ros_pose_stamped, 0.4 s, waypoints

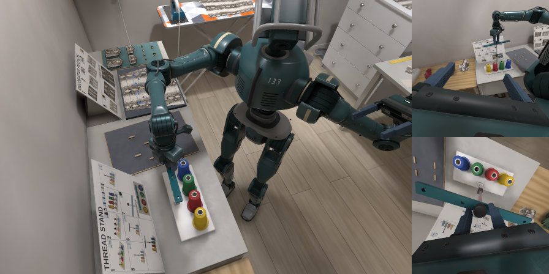R 549 -66 336, 1 0 -100, -1 100 0, 37. L 172 386 550, 78 -54 -33, -63 -68 -38, 110. Base. Camera 830 314 1080, -48 -38 -79, -63 77 1
right_pose: {position: {x: 0.5492, y: -0.0662, z: 0.3361}, orientation: {x: -0.004, y: 1.000, z: -0.001, w: 0.005}}
right_gripper: {position: 0.0374}
left_pose: {position: {x: 0.1718, y: 0.3855, z: 0.5497}, orientation: {x: 0.711, y: -0.397, z: 0.577, w: 0.055}}
left_gripper: {position: 0.1100}
base: {forward: 0.0000, left: 0.0000, turn_left: 0.000}

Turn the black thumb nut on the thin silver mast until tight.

right_pose: {position: {x: 0.5490, y: -0.0665, z: 0.3364}, orientation: {x: -0.120, y: 0.993, z: -0.001, w: 0.005}}
right_gripper: {position: 0.0023}
left_pose: {position: {x: 0.1719, y: 0.3856, z: 0.5496}, orientation: {x: 0.712, y: -0.397, z: 0.577, w: 0.055}}
base: {forward: -0.0001, left: 0.0001, turn_left: 0.000}
